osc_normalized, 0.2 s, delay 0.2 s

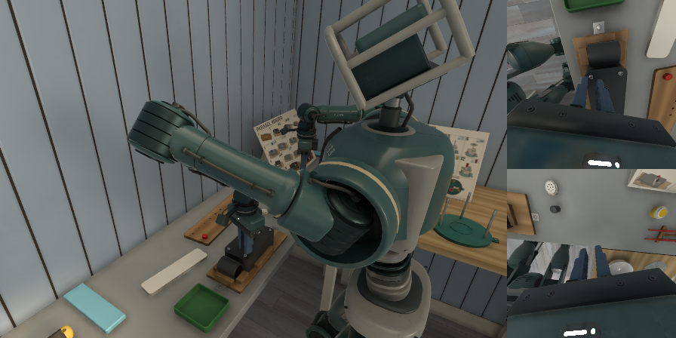R 327 -315 1028, 0 0 -100, 34 -94 0, 15. L 313 97 948, 0 0 -100, 94 -35 0, 15. Base. Camera -48 632 1494, 48 -76 -43, -84 -54 1

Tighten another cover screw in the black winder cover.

[0.000, 0.000, 0.000, 0.000, 0.000, 0.000, 0.73, 0.000, 0.000, 0.000, 0.000, 0.000, 0.000, 0.72, 0.000, 0.000, 0.000]
